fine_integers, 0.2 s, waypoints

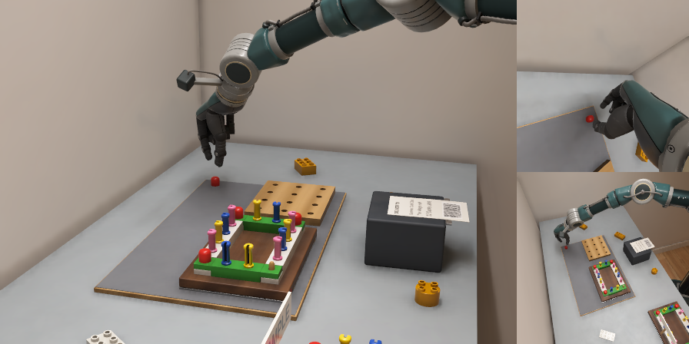R 140 -897 65, -1 1 -100, -17 -99 -1, 15, tips 15 25 125, 15 68 125, 7 43 74, -10 40 66, -21 39 59. Base. Camera 829 74 443, -60 -73 -33, -77 64 0
14045,-89718,6545,-31183,2635,160,1547,1497,2542,12455,1477,6835,12541,658,4344,7411,-997,4009,6587,-2118,3866,5911,0,0,0

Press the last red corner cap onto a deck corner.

14096,-89787,4866,-31223,2658,152,1497,1541,2466,12452,1467,6794,12534,651,4316,7398,-1000,4012,6605,-2051,3874,5824,-1,0,-6
